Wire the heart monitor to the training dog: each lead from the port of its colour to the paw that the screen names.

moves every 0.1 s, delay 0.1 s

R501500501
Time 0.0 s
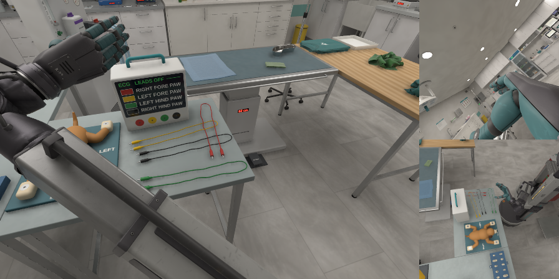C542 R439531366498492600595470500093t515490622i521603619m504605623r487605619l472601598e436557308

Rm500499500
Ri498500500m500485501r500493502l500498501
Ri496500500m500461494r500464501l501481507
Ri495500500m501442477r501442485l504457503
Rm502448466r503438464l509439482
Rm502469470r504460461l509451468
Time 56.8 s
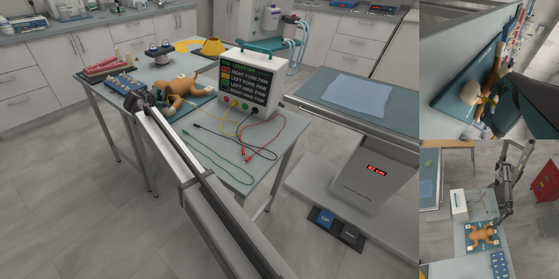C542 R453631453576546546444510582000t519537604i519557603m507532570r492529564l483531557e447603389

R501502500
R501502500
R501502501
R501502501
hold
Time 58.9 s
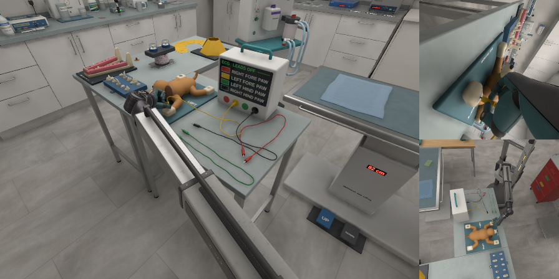C542 R453632453576546546444510582000t519537604i519556603m507532570r492529565l483531557e447605389

R500507500
R500510500
R501512500
R501511500
R501511500t504524480i506478481r499500498
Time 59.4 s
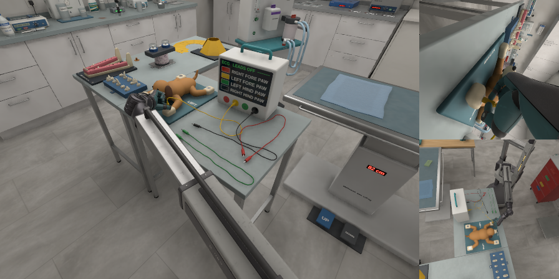C542 R456632454575546547444509582000t517538604i519557603m507532570r492529565l483531557e450605389

R501510501
R502505501
R502500501
R502499501
hold
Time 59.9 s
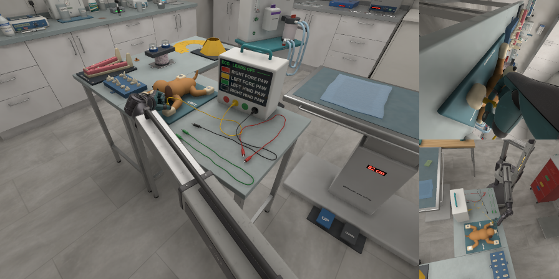C542 R455632454575547546444509582000t516538604i519557603m507532570r492529564l483531557e450605389

hold
Rt502514491i503487491r500500499l501500500
Rt499500500i500501500r500500501l500500501
Rt500499500r500500501l500500501
Rt500499500r500500499l500500501
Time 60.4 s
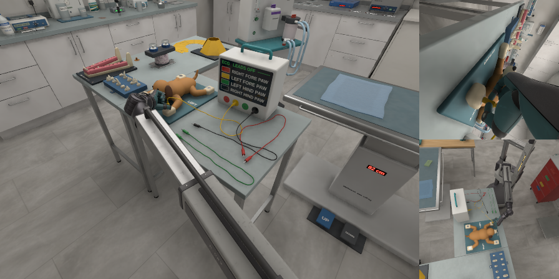C542 R456632453576546546444510582000t517537605i519558604m507532570r492529565l483531557e450604389

Rt500499499i500501500r500500499l501500500
Rt500499499
Rt500495499i499505501m500500501r499500500
Rt500491501i498509502m500502505r500500503l499501504
Rt501492501i498509502m500502507r499501509l500500508
Rt501497500i500504501m500502512l500499508
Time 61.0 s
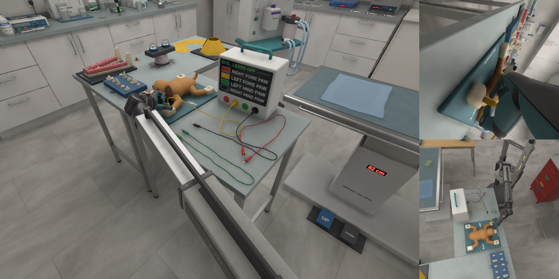C542 R453635453576546546444510582007t517528605i518567605m507534574r492529569l482531560e447607389

Rt501501499m500501507r500501506l500501508
Ri500498499m499502505r500502504
R498500499m499502505r500501503l500502504
R494499496r500501502
R490499494m500501504r500500502
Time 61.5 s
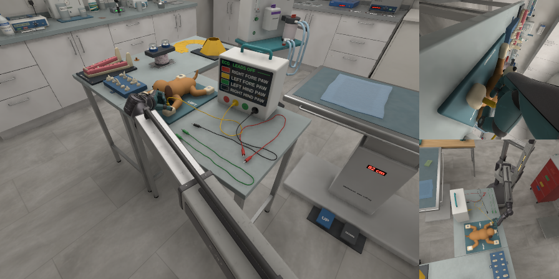C542 R452635453576546546444510582007t518529604i518567605m506536584r492531577l482532568e447607389

R487498492l500500502
R486498491
R485498491
R488498493
hold
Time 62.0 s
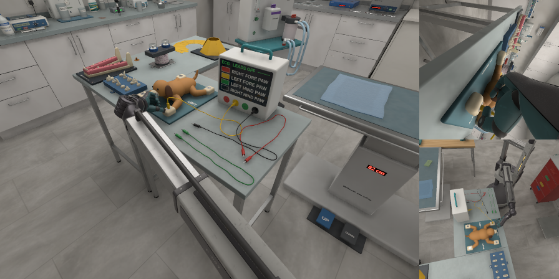C542 R444634448576546546444510582007t518529604i518566605m506536586r492531579l482532570e439606384

hold
hold
hold
R497494498501499500500
R494486495502498501500
R494478491501498503500
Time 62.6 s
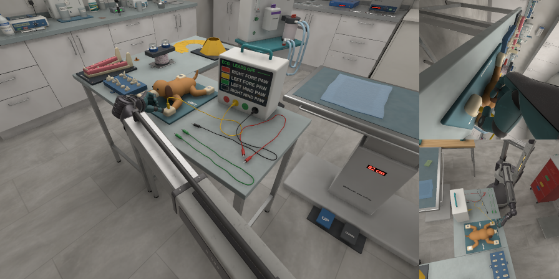C542 R444633447576546547444509582007t518529604i518566605m506536586r492531579l482532570e439605384

R498474487499499505500
R515477480496501507500
R532483475492503509500
R544491474489504510500
R547497476487504511500
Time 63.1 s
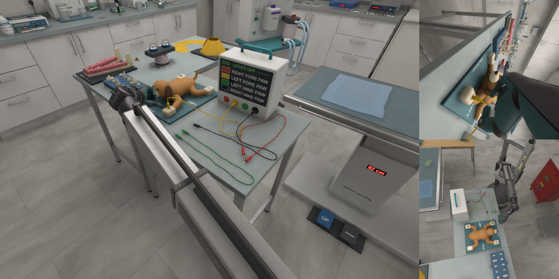C542 R453619437570558543443508582007t518529604i518566605m506536586r492531579l482532570e454588375

R547500477486504511500
R547501479485504511500
R546502480485503512500
R544503481486503512500
R544503481486502512500
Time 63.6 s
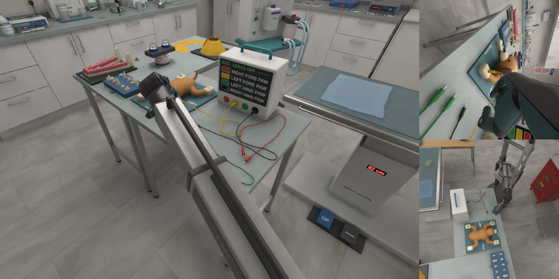C542 R474623424557579522445517582007t518529604i518566605m506536586r492531579l482532570e478582372

R543503482486501513500
R543503482486501513500
R542504482486501513500
R542504483487500514500
R542504483488500514500
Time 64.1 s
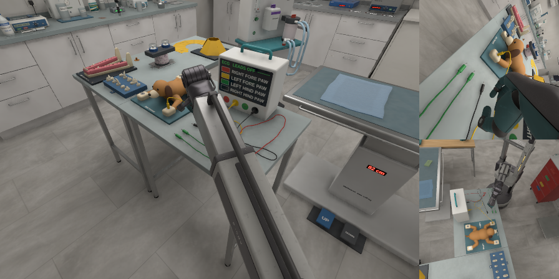C542 R493625414539592501442523578007t518529604i518566605m506536586r492531579l482532570e501579372

R543504482488500514500
R544505481489499515500
R544506481490499516500
R544506481491500516500
R545507480491500516500
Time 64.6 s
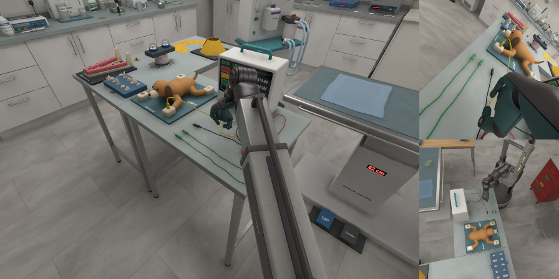C542 R514628404513598483435521573007t518529604i518566605m506536586r492531579l482532570e531580371

R546508479492500516500
R547510477494500517500
R545513476494501517500
R537519477494501515500
R526524479493500513500
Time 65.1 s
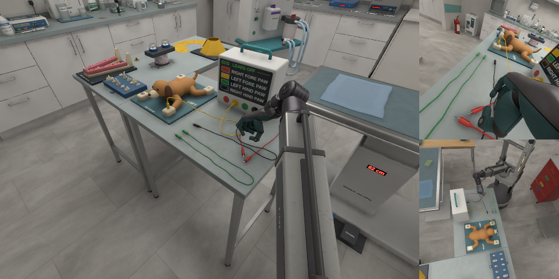C542 R539633390479593470430508571007t518529604i518566605m506536586r492531579l482532570e568593363

R510525485494498510500
R499521492495497507500
R496513497497498503500
hold
hold
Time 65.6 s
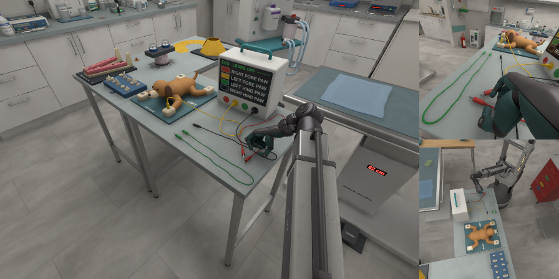C542 R542643384468587462428503569007t518529604i518566605m506536586r492531579l482532570e574604362

hold
R498504500500502500500
R495509499500503500500
R494511499500504500500
R494511499500504500500
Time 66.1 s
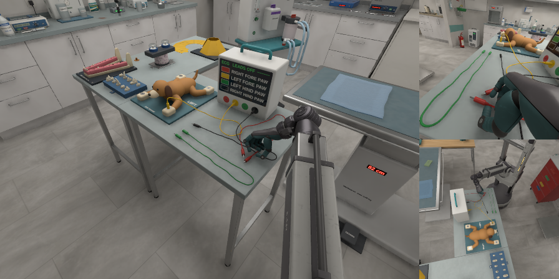C542 R540645383467587463430504571007t518529604i518566605m506536586r492531579l482532570e573605361

R495509498
R496507498
R497505497
R496503496
R495502495
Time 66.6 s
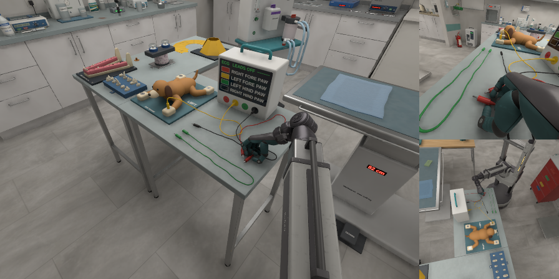C542 R537649381466587464432503573007t518529604i518566605m506536586r492531579l482532570e570609358

R495501496
R497501498r500501499
Ri500500501
R500502500r499501499
hold
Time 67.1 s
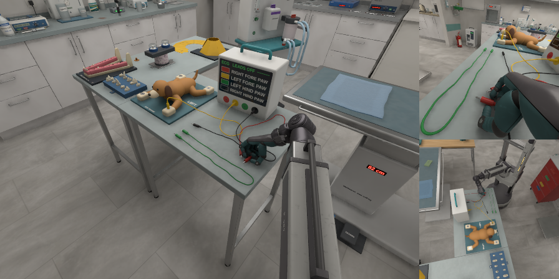C542 R536649380466587464432503573007t518529604i518566605m506536586r492532578l482532570e569609356

hold
Rt500503500i500497500
Rt500505500i501496500
Ri501496500
Ri501496500r500499500
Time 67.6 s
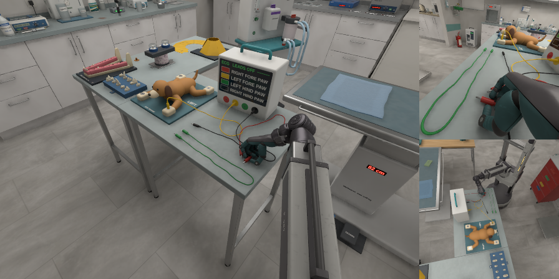C542 R536649380466587464432503573001t518533604i519562605m506536586r491532578l481532570e569609356

Rt500502500i500495499
Rt500502500i500495499
Rt500502500i500498499
R500502500t500501499i500497499
R500504500t500506496i501494496m500498497r501499496l501500498
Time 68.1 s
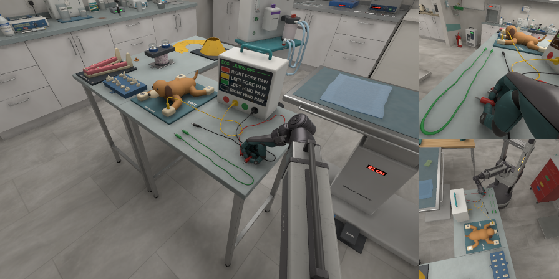C542 R536649380466587464432503573000t518535604i519559604m506536587r491531579l481532570e569609356

R500505501t501509495i502490494m500498496l502499496
Rt501510495i502490494m500498496r501499496
R500505500m500498496r500499496l502500496
Rm500498496r500499496l502499496
R500506500m500499496r500499496
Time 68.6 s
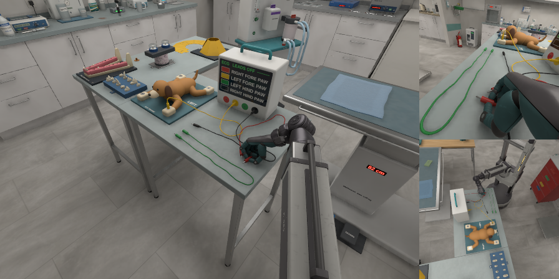C542 R536650380466587465432503573000t518536603i519557603m506534582r491531575l483531565e569610356

Rm500499496r500499496l501499496
Rm500499496r500499496l500499496
Rm500499496r500499496
Rm500499496r500499496l500500498
Rm500499496r501499496
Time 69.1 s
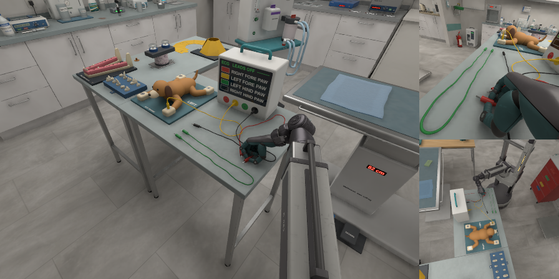C542 R536650381466587465432503573000t519537603i519557603m507532575r491529570l484530559e569610357

hold
Rm500500497r501500496l500501499
hold
Rm500501498r500500496l500501499
hold
Rr500500496
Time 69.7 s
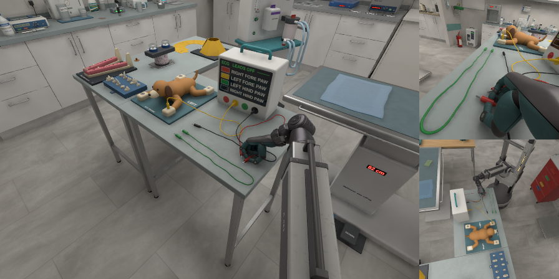C542 R536650381466587465432503573000t519537603i519557603m507532571r492529567l483531557e569610357

hold
hold
R500503500498501501500
R500501500498502501500
R497500499498502500500
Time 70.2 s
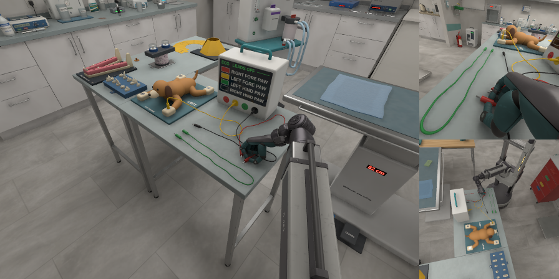C542 R536650381465587464432504573000t519537604i519557603m507532570r492529565l483531556e569609357

R494500497498501498500
R491500496498500495500
R489500497497500494500
R486500501496500494500
R484500505496502494500
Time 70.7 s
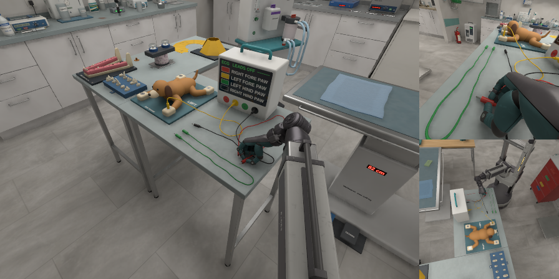C542 R533649379470587462433510574000t518537604i519557603m507532570r492529564l483531556e564607355

R483500507495508494500
R484501508495513494500
R486501509495517495500
R488501510496519496500
R489501510496519498500
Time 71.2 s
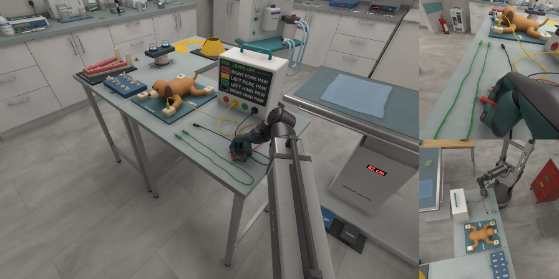C542 R524649382473587459448522582000t518536604i519557603m507532570r492529564l483531556e553604357

R490501510497519499500
R492501509499519499500
R493500508500518500500
R495499506500514500500
R497497505500509500500
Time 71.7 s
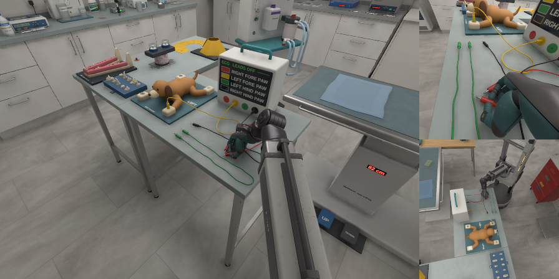C542 R519649387461586468482527595000t518537604i519557603m507532570r492529564l483531556e546603352

R498493503500506501500
R497487502500504502500
R496479505501503503500
R495473509501503504500
R494471513502503504500
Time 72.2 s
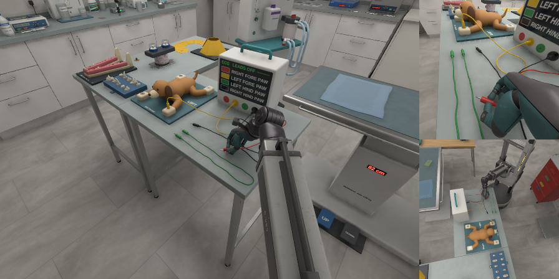C542 R517643388456586472490526596000t518537604i519557603m507532570r492529564l483531556e545600352

R493473515502503503500
R495483510501502502500
hold
R501500501
hold
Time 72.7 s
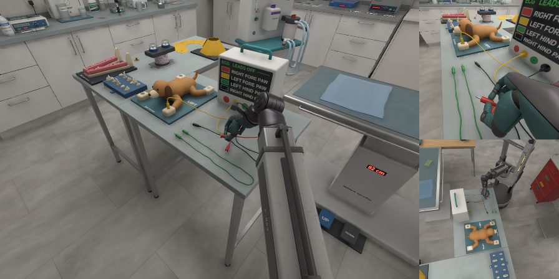C542 R514632394451584476493524597000t518537604i519557603m507532570r492529564l483531556e544592355

hold
hold
B500503498
B501511493
B503524485
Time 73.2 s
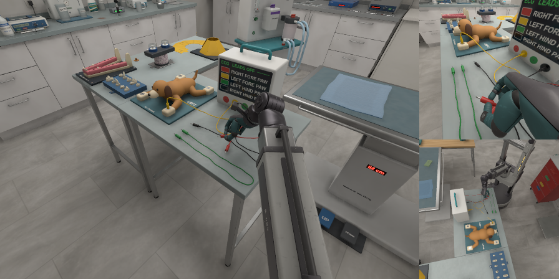C542 R514632394451584476494524597000t518537604i519557603m507532570r492529564l483531556e543592355

B504537477
B505547470
B506554464
Ri502490494 B508561460
B508564458
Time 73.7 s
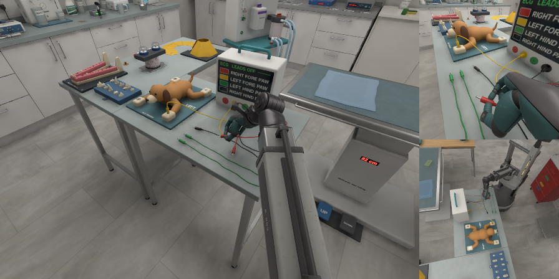C542 R510628400451584477496524597000t518537604i519557603m507532570r492529564l483531556e538588360

B508565458
B508563459
B507559462
B506551467
B504541473
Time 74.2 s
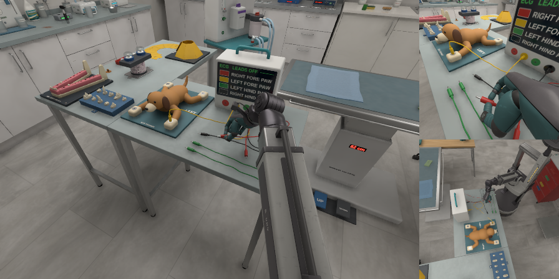C542 R514630397451584476494524597000t518537604i519557603m507532570r492529564l483531556e545590358

B503530480
B502518488
hold
hold
hold
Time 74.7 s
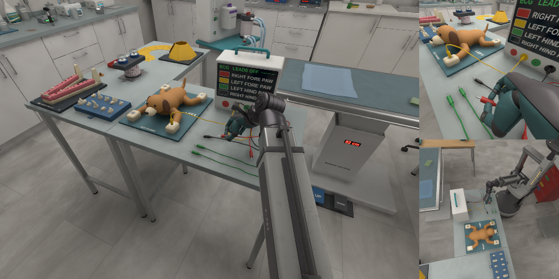C543 R515631399452584475491524597000t518537604i519557603m507532570r492529564l483531556e545590361

hold
hold
hold
R500493509500507500500
R500486517500513500500
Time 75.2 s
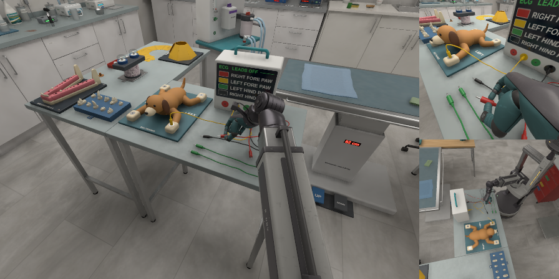C542 R512630396451584476493524597000t518537604i519557603m507532570r492529564l483531556e542590357

R499484521500517500500
R498487521500518500500
R498490521501518500500
R498493520501518500500
R498496520500519499500
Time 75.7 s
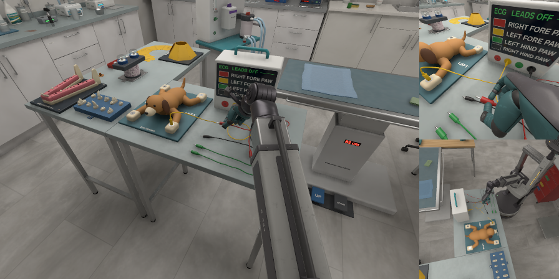C542 R511623409446584494527523594000t518537604i519557603m507532570r492529564l483531556e535584361

R499497520500519499500
R499498520500519500500
R499499519501518500500
R498500518501518500500
R498500518500519500500
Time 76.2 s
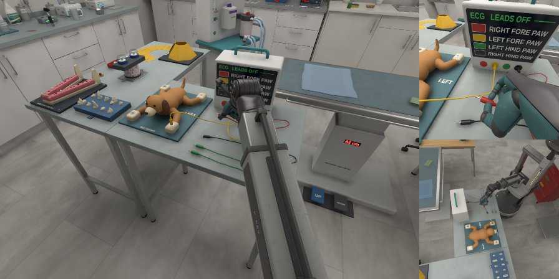C542 R510622419448585513557523579000t518537604i519557603m507532570r492529564l483531556e526582366

R498501518500519499500
R499502518500518499500
R499502517500518500500
R499503518500519500500
R498504518500519499500
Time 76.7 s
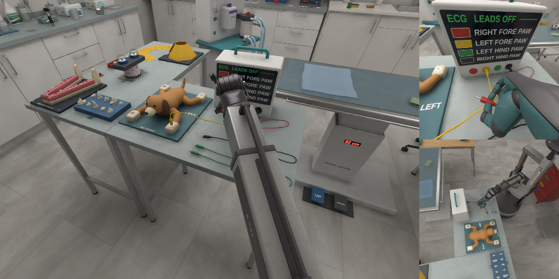C542 R509623429456585529580522555000t518537604i519557603m507532570r492529564l483531556e516583373

R498504518500518499500
R498505517500518500500
R499507517500519500500
R499510517500519499500
R499511516500518499500
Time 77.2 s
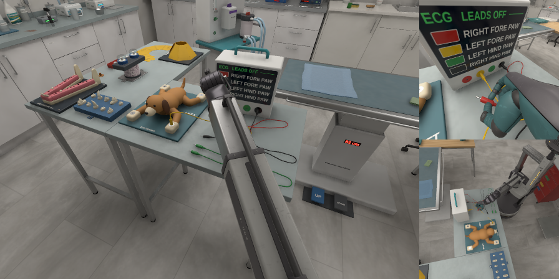C542 R508626439470585542594521525000t518537604i519557603m507532570r492529564l483531556e505585384

R500512516500518500500
R500513516500518500500
R502513517500518500500
R504513519500519499500
R506513520500519499500
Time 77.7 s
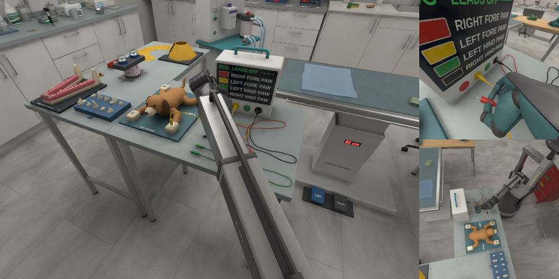C543 R510634451486585550598521493000t518537604i519557603m507532570r492529564l483531556e498591402

R506513521500517500500
R507513520500513500500
R507510518500510500500
R505506510
hold
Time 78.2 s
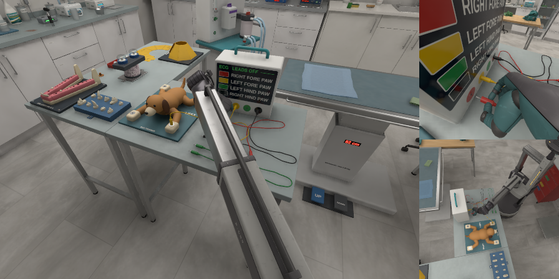C543 R513639460497585552594520472000t518537604i519557603m507532570r492529564l483531556e495595414

R501500500500500500500
hold
hold
R501500502500499500500
R502500503499498500500
R503499503499498500500
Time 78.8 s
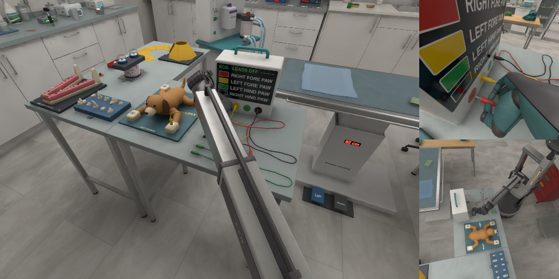C543 R513639461497585552594520472000t518537604i519557603m507532570r492529564l483531556e495596416

R503499503499498501500
R502500503
R501500503
R501500502
R502500502
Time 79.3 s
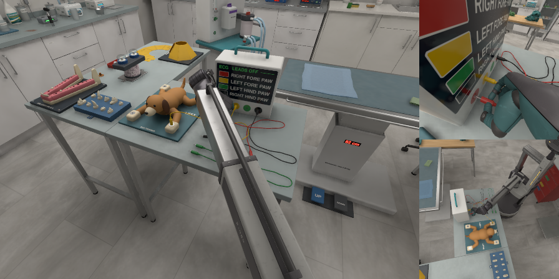C543 R514639462495586551594520474000t518537604i519557603m507532570r492529564l483531556e497595417

R502500502
R501500502
R501499502
R502499502
R502500502
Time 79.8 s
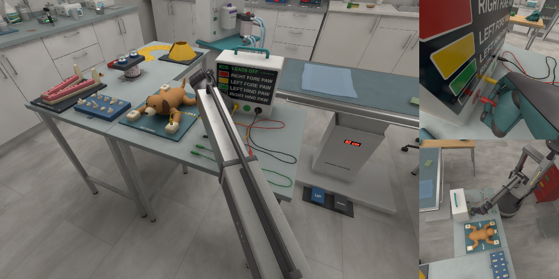C543 R514639463495586551594520474000t518537604i519557603m507532570r492529564l483531556e497595418

R501500503
R501500503
R501500500
hold
hold
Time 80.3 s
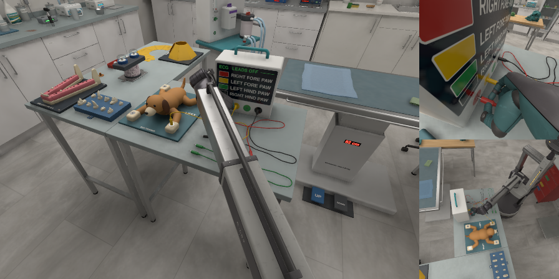C543 R515639463495586551594520474000t518537604i519557603m507532570r492529564l483531556e497595419

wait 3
R501500501
Rt501516489i503485489m500500501l501500502
R502500502t503524482i505478482r500500499
Rt503525480i505478480
R502500503i505478481l500500501
